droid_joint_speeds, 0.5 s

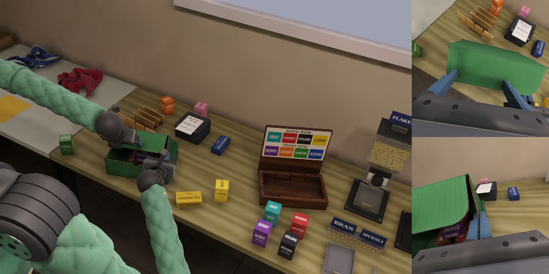R joints 5 34 -26 118 -14 -42 48, 758 -226 119, 96 11 -26, 11 -99 -2, 2. L joints 82 19 -102 113 -138 89 107, 703 -89 187, 59 8 -81, 13 -99 0, 100. Torso joints 749. Base. Camera -295 -667 1143, 75 21 -63, 31 -95 5

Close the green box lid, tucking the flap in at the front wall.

[0.00, 0.00, 0.00, 0.00, 0.00, 0.00, 0.00, 0.97, 0.01, 0.11, 0.22, -0.32, 0.44, -0.55, -0.63, 0.09, -0.001, 0.000, 0.000, 0.000]
